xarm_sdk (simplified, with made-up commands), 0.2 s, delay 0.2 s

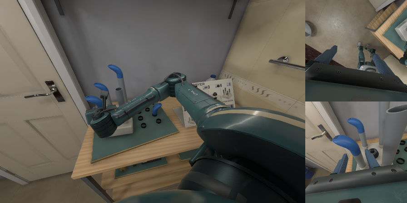R 545 -123 239, 92 -18 -34, -23 -97 -10, 52. L 435 323 496, 0 0 -100, 0 -100 0, 110. Base. Head -41 36. Camera 95 -57 551, 61 -53 -58, -66 -75 0
right.set_servo_cartesian([544.8, -123.0, 238.7, -163.6, -69.1, -28.8])
right.set_gripper_position(402)
left.set_servo_cartesian([435.3, 323.2, 495.9, -180.0, -0.1, 0.1])
left.set_gripper_position(850)
base.move(0.0, 0.0, 0.0)
head.move(-41.0, 35.6)

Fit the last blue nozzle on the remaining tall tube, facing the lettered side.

right.set_servo_cartesian([494.0, -143.3, 253.1, -134.7, -49.3, -67.1])
left.set_servo_cartesian([435.4, 323.2, 495.7, -180.0, -0.1, 0.0])
